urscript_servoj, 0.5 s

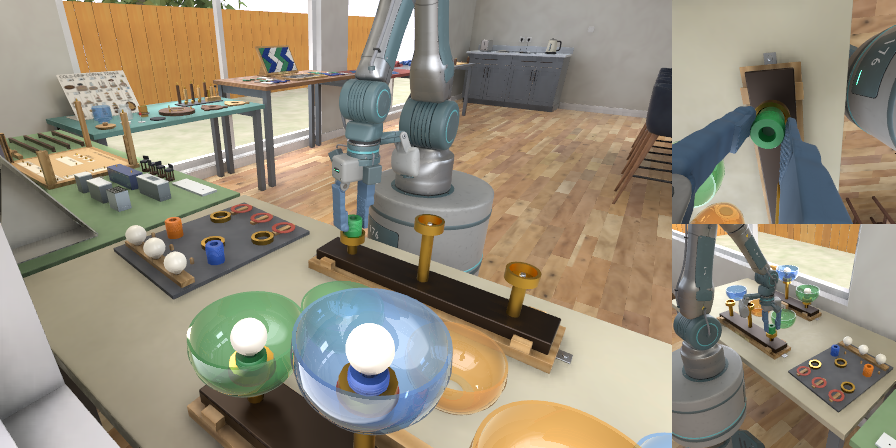R joints -28 9 139 -1 32 -64, 328 155 115, 0 -1 -100, -100 -5 0, 36. Torso joints 119. Base. Camera 737 805 484, -43 -79 -44, -88 47 1
servoj([-0.4853, 0.1586, 2.4231, -0.0120, 0.5626, -1.1256])
rq_move(153)
set_torso([0.119])
set_base([0.000, 0.000, 0.0000])

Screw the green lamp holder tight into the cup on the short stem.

servoj([-0.5138, 0.1829, 2.3879, 0.0048, 0.5595, -0.0290])
rq_move(176)
set_base([0.000, 0.000, -0.0001])
